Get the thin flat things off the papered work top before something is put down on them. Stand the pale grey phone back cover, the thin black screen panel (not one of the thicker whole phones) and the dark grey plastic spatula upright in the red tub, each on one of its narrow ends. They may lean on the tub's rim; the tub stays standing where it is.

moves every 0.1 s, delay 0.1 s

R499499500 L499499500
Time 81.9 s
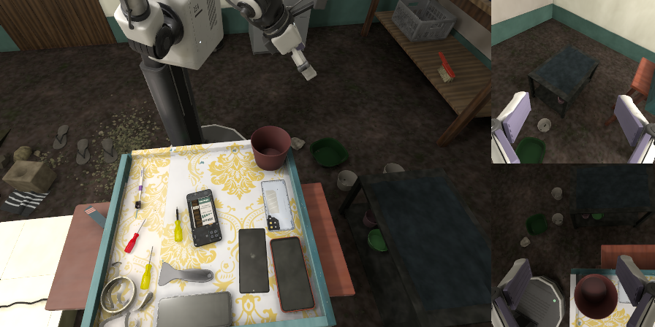C554 R533596396560579515513508401096e434514403 L594596528549543424421486441096e511537611

R499499500496494499500
R498500499489485497500
R498500499482476495500
R498499500476468493500
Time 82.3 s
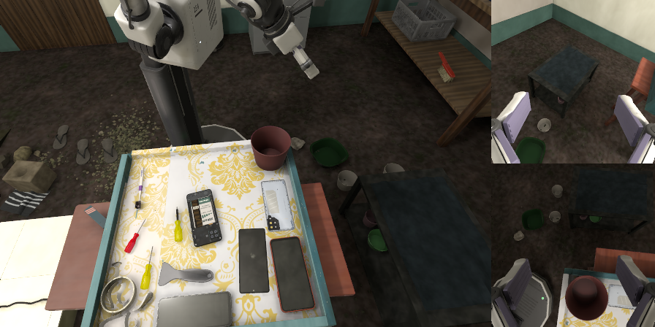C554 R533596396559579515528497404096e434514403 L595597528549543424421486441096e511537610

R499499500471462492500
R499499500469458491500
R499499500467456491500 L498499501
R498500499467456491500
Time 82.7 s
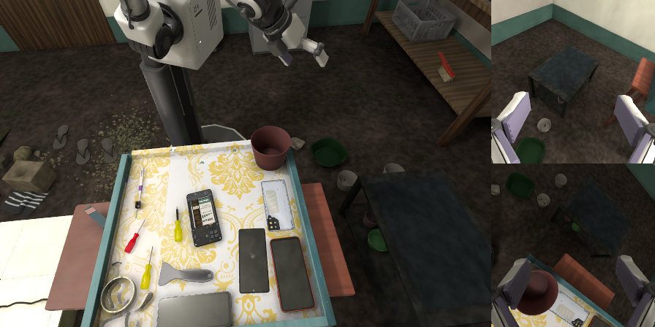C554 R533596396560579515570458443096e434514403 L594597528549543424421486441096e511537610

R498500500467456491500
R498499500467456491500
R499499500467456491500
R499499499467456491500
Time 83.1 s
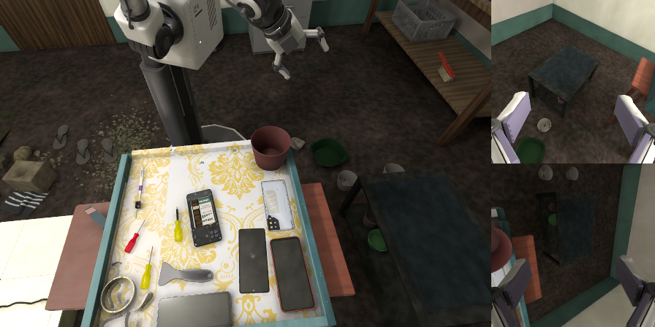C554 R533596396560579515576439520096e433514403 L594597528549543424421486441096e511537611

R499500499467457492500
R498500500467456491500
R498499500467455491500
R498499500467456491500
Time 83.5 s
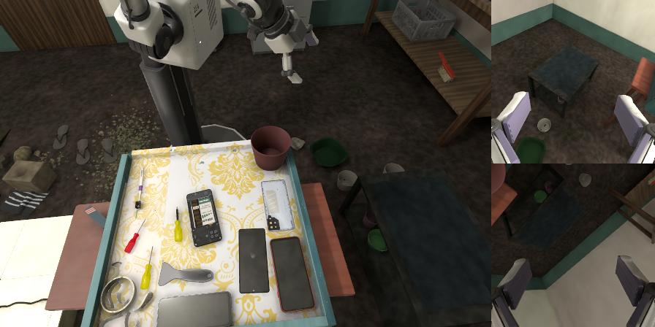C554 R533596396559579515534458584096e434514403 L594597528549543424421486441096e511537611

R499499500469459492500
R499499500473464493500
R498500497479473497500
R496502493486485502500
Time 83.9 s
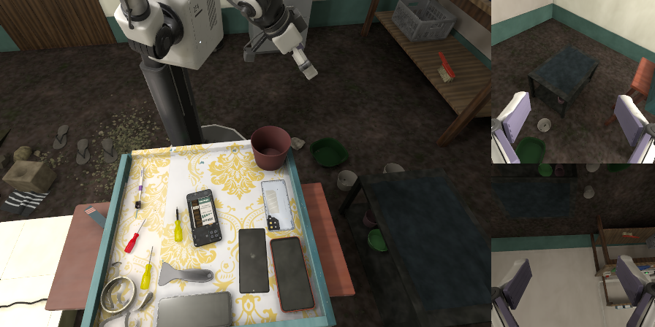C554 R533596396559580515478499597096e434514403 L594597528549543424421486441096e511537611

R493505487490491506500
R491508482489492508500
R489511477487492509500
R488514474486491510500
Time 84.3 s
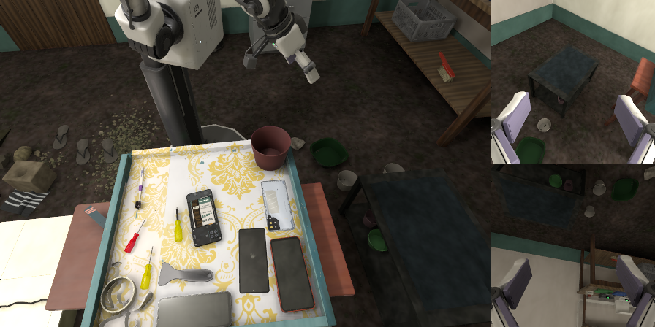C554 R531599390549586509462512592096e435515402 L594596528549543424421486441096e511537611

R487517472486491510500
R485519470486491510488
R484521467486491510500
R484523465486491511500
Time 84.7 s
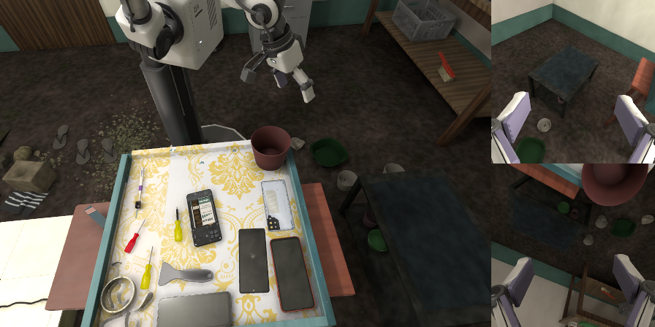C554 R525606378536593497447523582084e438518397 L594597528549543424421486441096e511537611

R483525464485491511500
R482526463485491510500
R482527463485491510500
R482528462485491510500
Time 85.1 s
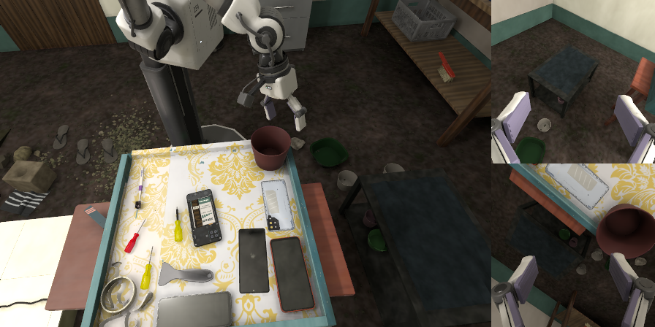C554 R518617363523596483432529568084e439523388 L594597528549543424421486441096e511537611

R482529462485491510500
R482530463485491510500
R483530464485491510500
R483530464485491511500
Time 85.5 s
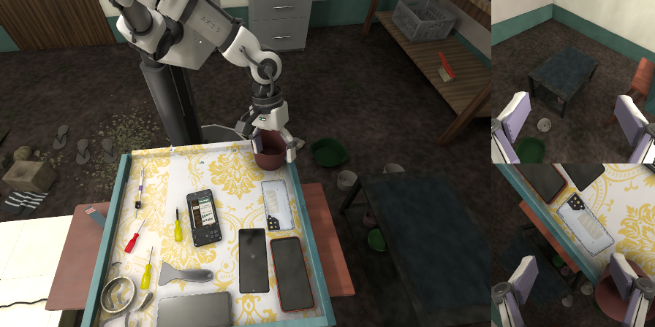C554 R511630347513593466419530551084e441532378 L594596528549543424421486441096e511537611

R483530465485491511500
R484531467485491510500
R485530469486491510500
R485529471486491510500
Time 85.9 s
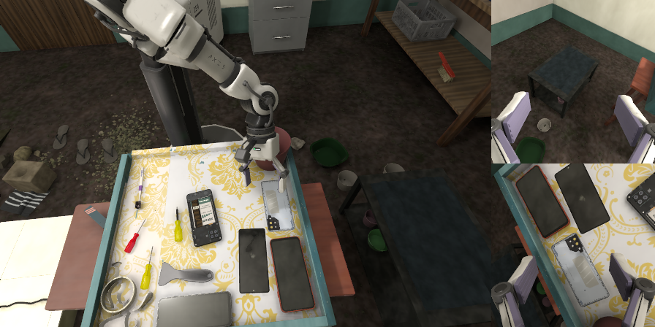C554 R505641334505587451410526536084e443542369 L594596528549543424421486441096e511537611

R486528473485490510500
R488527476485490509500
R490526480486491509500 L499499501
R491524483486491510500
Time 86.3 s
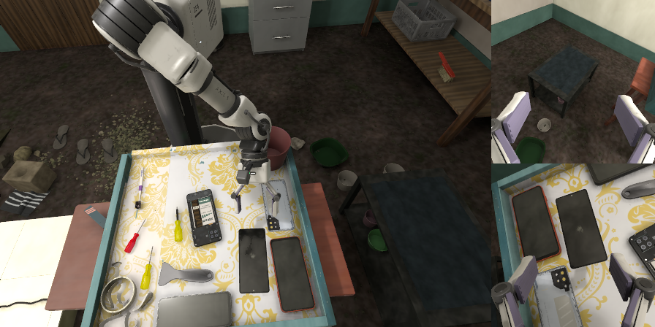C554 R500653322501576435403517518084e447553363 L594596528549543424421486441096e511537611

R493521487486491509500 L499499501
R495517491488492508500
R496515495490493506500
R497513497493495505500
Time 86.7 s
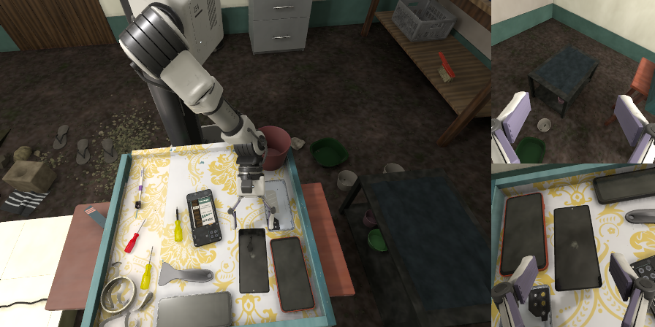C554 R497663316501563422400505503084e455561361 L594596528549543424421486440096e511537611

R498509499496497503500
R499504500498499501500
hold
hold
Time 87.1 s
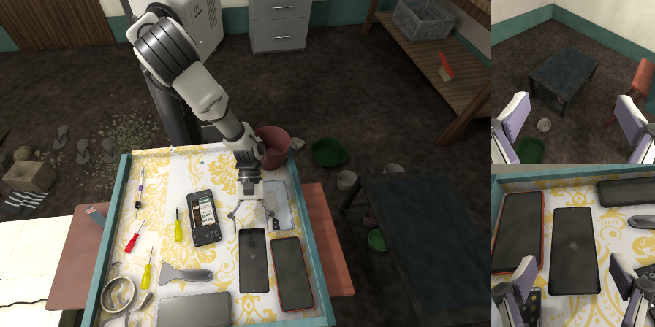C554 R497667315502557418400500498084e459566360 L594596528549543424421486440096e511537611

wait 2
R498499500
R498498500
R498498501
hold
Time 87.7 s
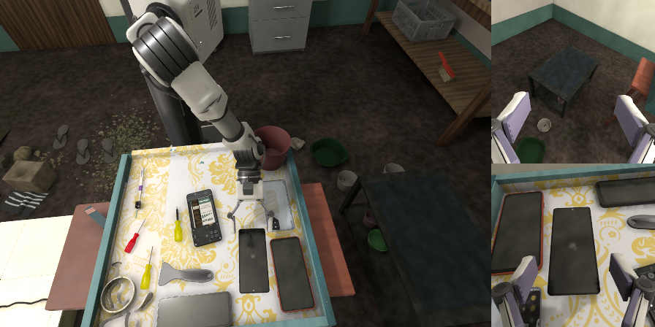C554 R496667315502557418400500498084e459566360 L594596528549543424421486441096e511537611

hold
R499501500
R500508500
R501516501
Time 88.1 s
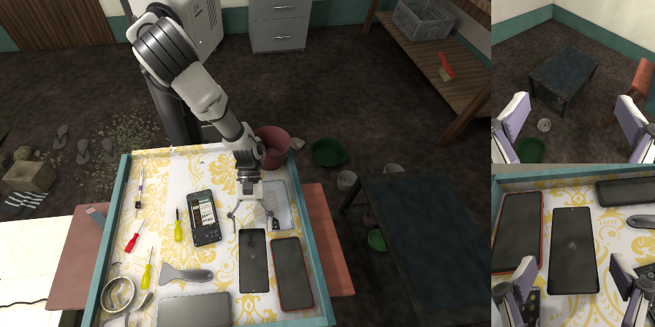C554 R496667315502557418400500498084e459566360 L594596528549543424421486441096e511537611

R500519501
R500517501
R499512501
R499508501
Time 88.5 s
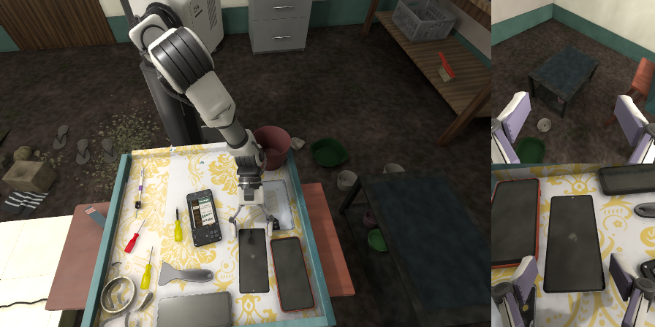C554 R497675315502557418400500498084e465571361 L594596528549543424421486440096e511537611

R499505501
R499503500
R499501500
hold
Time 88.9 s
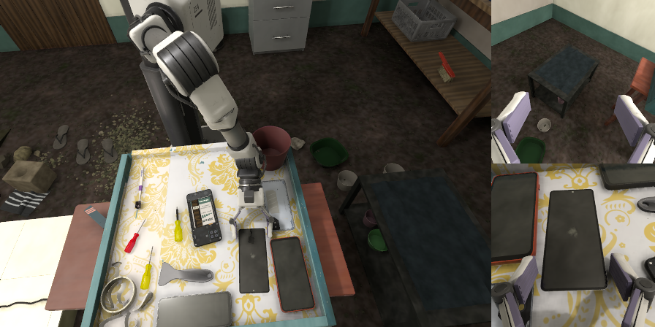C554 R497677315502557418400500498084e467573362 L594596528549543424421486441096e511537611

R499500501500500500485
hold
hold
hold
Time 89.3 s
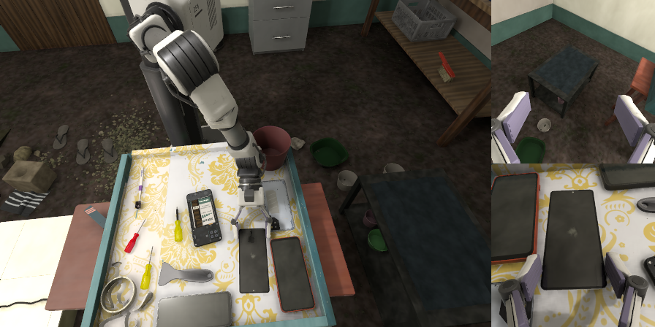C554 R497677315502557418400500498075e467573362 L594596528549543424421486441096e511537611

hold
hold
R498493499
R498483499501500500500
R499470501505500500500
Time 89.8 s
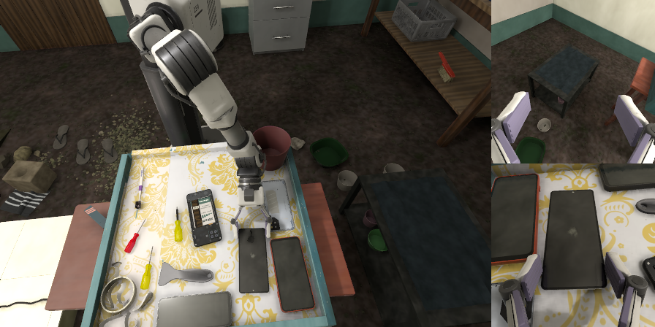C554 R497676315502557418400500498075e466572362 L594597528549543424421486441096e511537611

R500461505509501500500
R501455511512502500500
R503453518514502500500
R505454526514502500500
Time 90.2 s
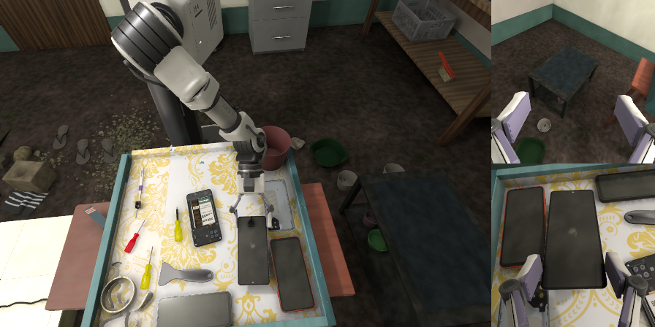C554 R497659318501568427400501499075e453560360 L594596528549543424421486441096e510537611

R506456531514502500500
R507460536514501500500
R507463540514501500500
R507466542513502500500
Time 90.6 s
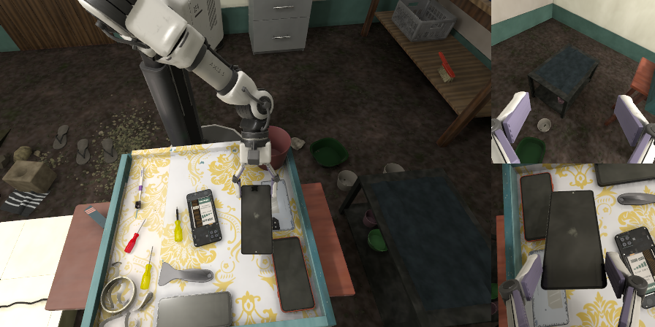C554 R500643330500580440400501501075e443544367 L594596528549543424421486441096e511537610

R508468544513502500500
R508472547514501499500
R508475548514501499500
R508477548514502500500
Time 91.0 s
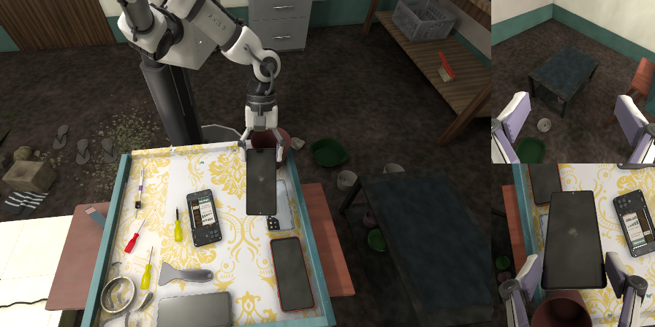C554 R504629350500591458400502504075e444531380 L594596528549543424421486440096e511537611

R509478549514502500500
R510480551514501500500
R509483552514501499500
R509486552515502499500
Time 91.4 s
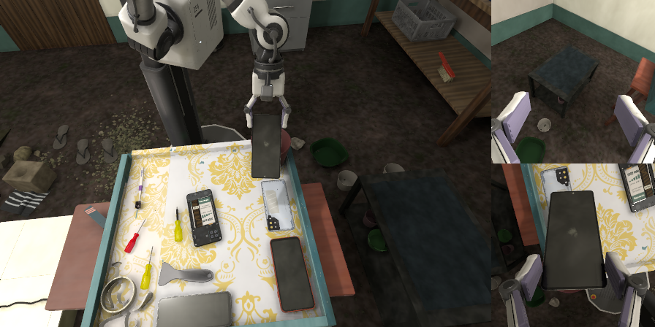C554 R508621368499596473400501506075e447520396 L594596528549543424421486440096e511537611

R508489550515502500500
R508492544515501500500
R507495538513501499500
R505497530510501499500
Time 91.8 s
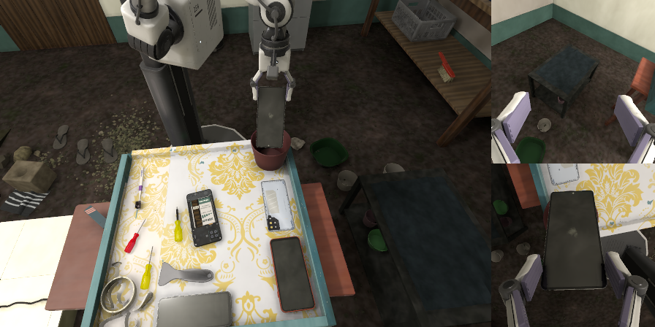C554 R513616391500600494400500508075e451515411 L594596528549543424421486440096e511537611

R503499523506501500500
R501500513
R500501505502500500500
R499500500
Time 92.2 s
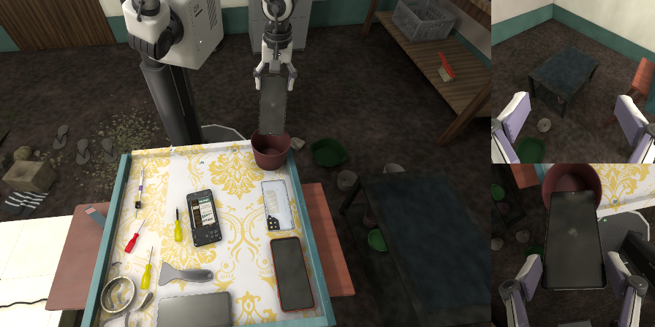C554 R515615399500600500400500509075e454514418 L594596528549543424421486440096e511537611

hold
hold
hold
R498500499
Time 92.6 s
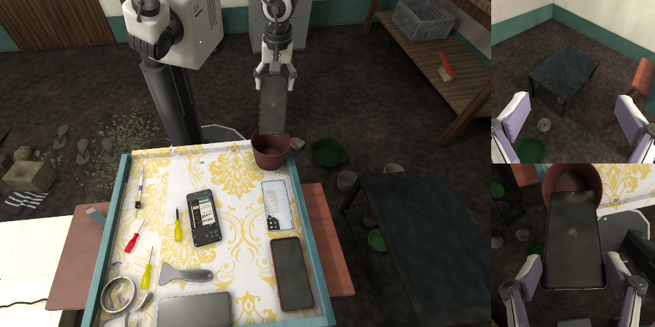C554 R515615399500600502400500509075e454514417 L594596528549543424421486441096e511537611

hold
hold
hold
R498512499499500500500
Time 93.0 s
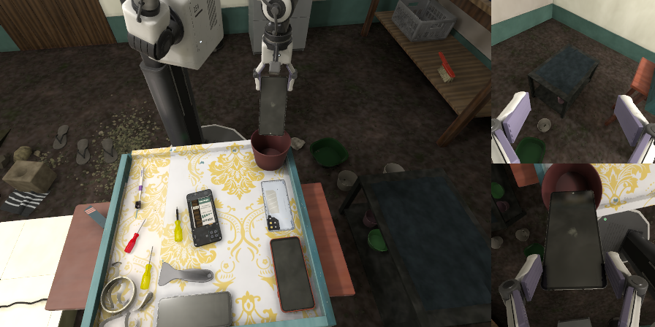C554 R514615399500600502400500509075e454514417 L594596528549543424421486441096e511537611

R498525498498500500500
R499534496497500500500
R499538496
R499539496498500499500
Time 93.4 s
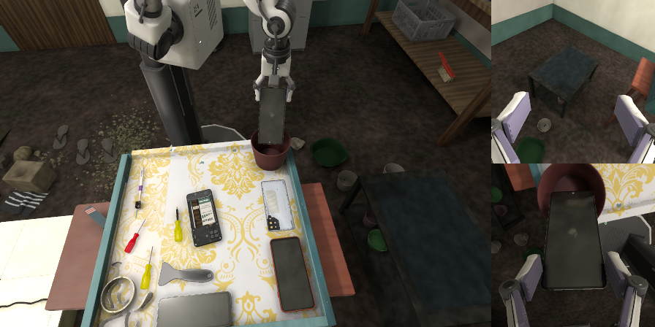C554 R514627398500600499400500509075e459517415 L594596528549543424421486440096e511537611

R498538497
R498532497
R498526498500500500500
R498519498
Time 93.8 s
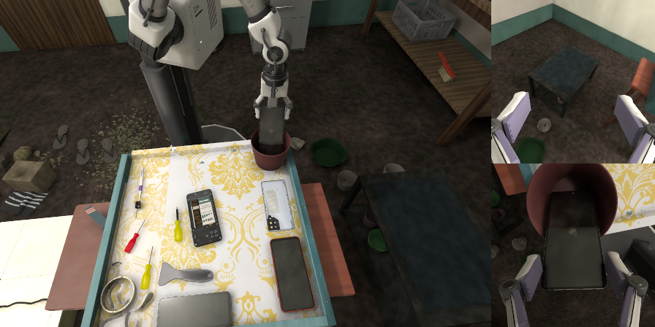C554 R514641397500600498400500509075e468523411 L594596528549543424421486441096e511537611

R498514498
hold
R499501500
R499499500
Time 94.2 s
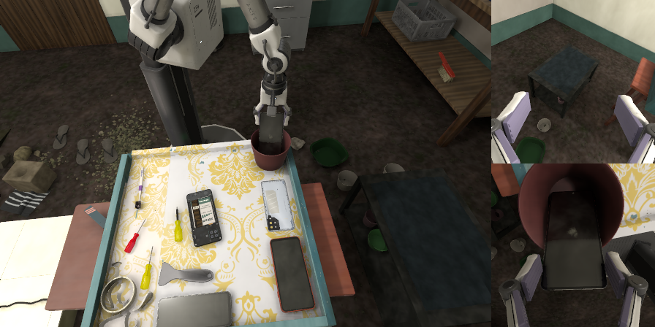C554 R514647397500600498400500509075e472526408 L594597528549543424421486441096e511537611

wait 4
R499499499
hold
R499500499
hold
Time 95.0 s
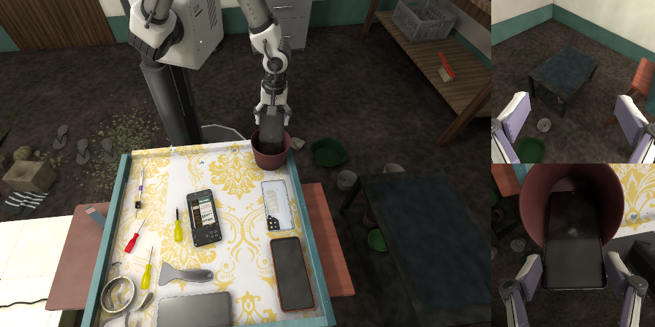C554 R514647397500600498400500509075e472526408 L594596528549543424421486441096e511537611

hold
R499499499500500500515
hold
hold
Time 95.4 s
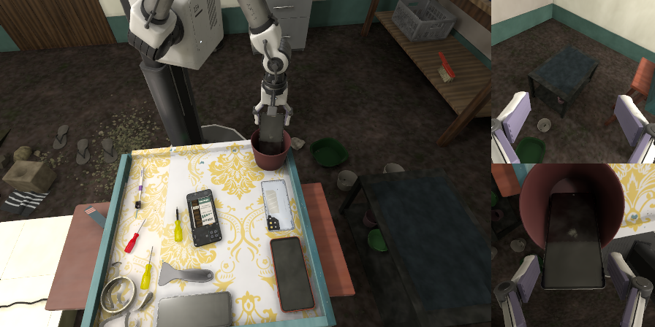C554 R514647396500600498400500509089e472527408 L594596528549543424421486441096e511537611

hold
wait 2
R498494496
R498488491
R498483480496498499500
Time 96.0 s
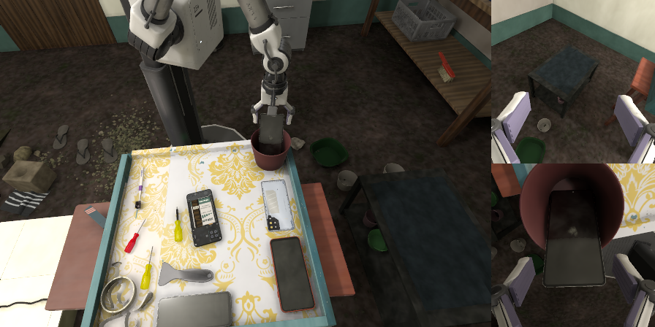C554 R514646396500600498400500509090e472526408 L594597528549543424421486441096e511537611

R498483469492497500460
R500490458490496500460
R502500450489496500460
R502509447490496500468
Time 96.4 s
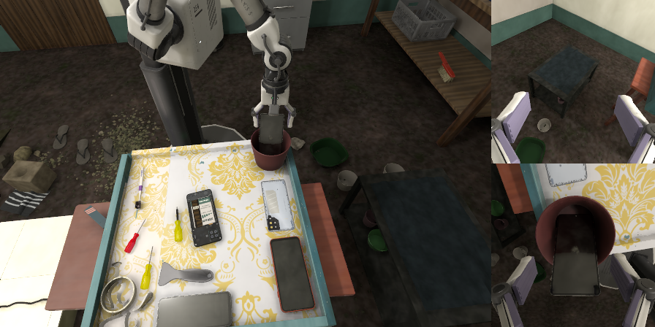C554 R514640384501599489400501505078e464525400 L594596528549543424421486441096e511537611

R502514447490496500500
R502519449490497500500
R502521452490497500500
R502525454490497500500
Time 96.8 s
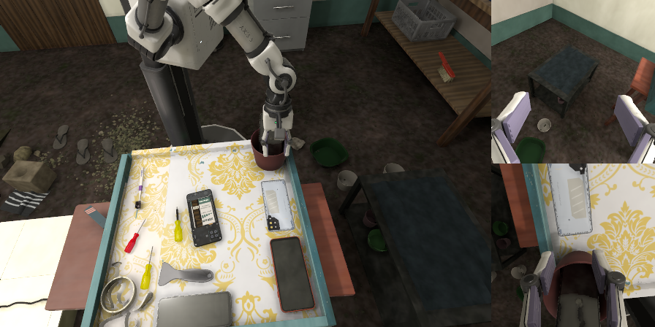C554 R515645362501597477400501499046e462534386 L594596528549543424421486441096e511537611

R502528457490496500500
R502529464491496500500
R502528473491497500500
R501526483492497499500
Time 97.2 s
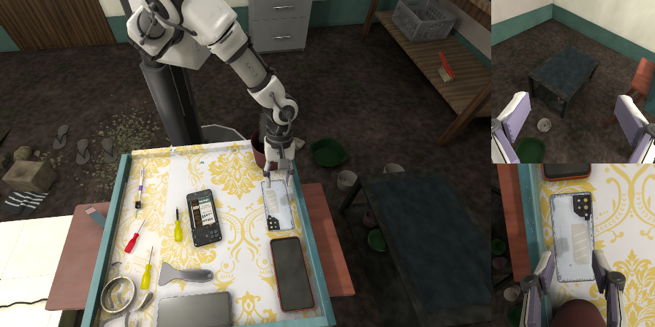C554 R516655346502594467400501495046e465546376 L594596528549543424421486441096e511537611

R500522491494498499500
R499513497
R499505499498499500500
R499500500
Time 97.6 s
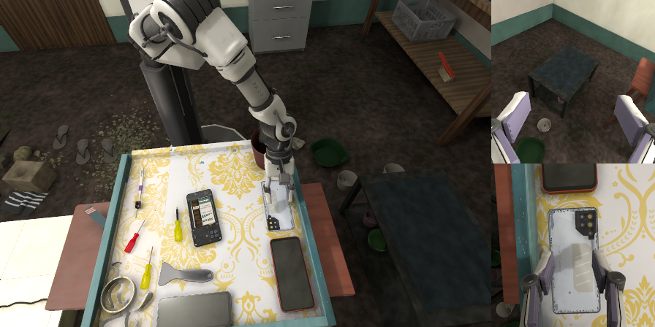C554 R517666339504591458400500492046e470553374 L594596528549543424421486441096e510537611

R499499501500500500500
hold
hold
hold
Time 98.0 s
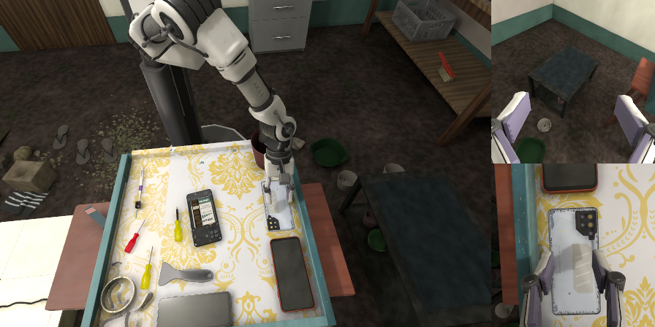C554 R517666339504591458400500491046e470553374 L594596528549543424421486441096e510537611

hold
hold
R498499501
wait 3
R498508501
R498516501
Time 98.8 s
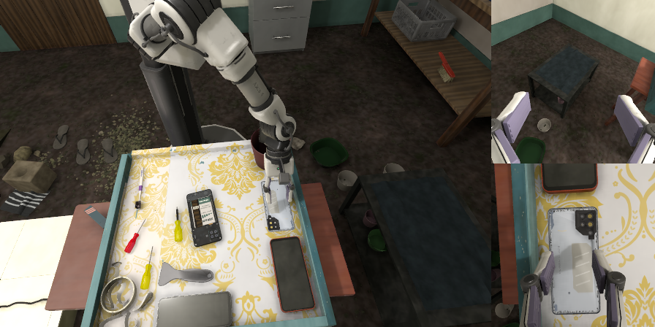C554 R517666339504591458400500491046e470553374 L594596528549543424421486441096e511537611

R498519500
R499517500
R498514501
R497509501
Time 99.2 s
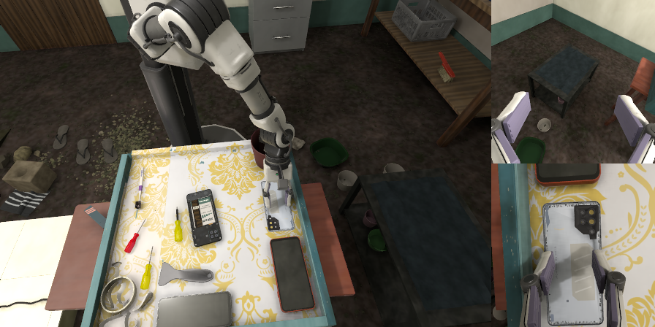C554 R516673339504591458400500491046e474557373 L594596528549543424421486440096e511537611

R492505500500497500500
R485501499500495500500
R476501498500492500500
R471501497500490500500
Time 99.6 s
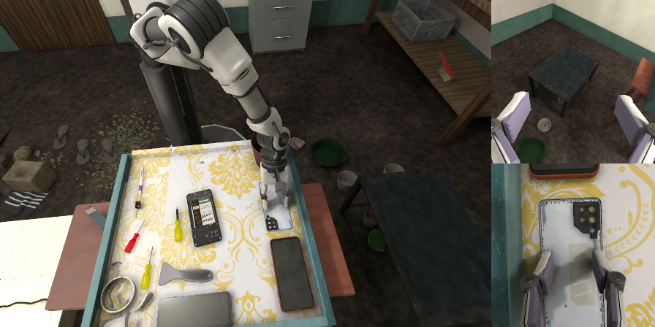C554 R514676339505591458401500489046e471559371 L594596528549543424421486441096e510537611

R468501496500489500500
R468501496500489500500
R472501497500490500500
R478501498500492500500
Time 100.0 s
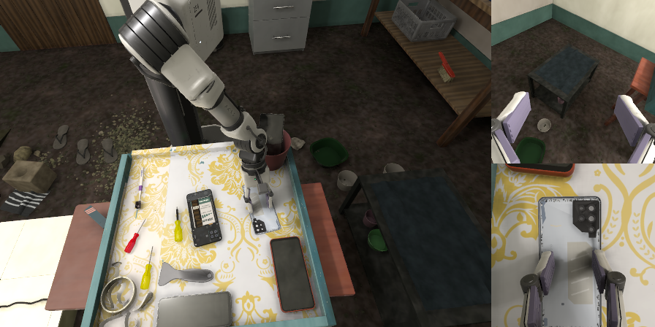C554 R501676338512590459404500473046e452560360 L594596528549543424421486441096e511537611

R488501499
R495501500
hold
hold
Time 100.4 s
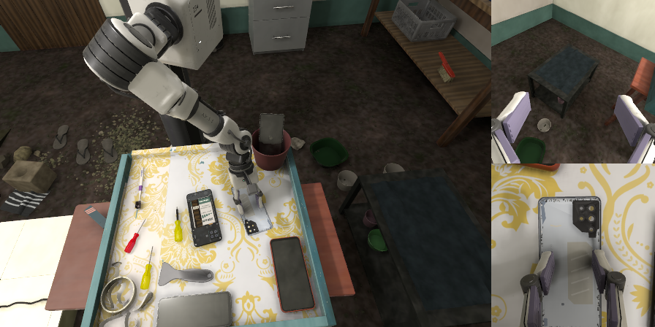C554 R496676338515590460406500466046e441564355 L594596528549543424421486441096e511537611

R499494500498500499500
R498488501495500498540
R498483503490500497540
R497483506486501495540
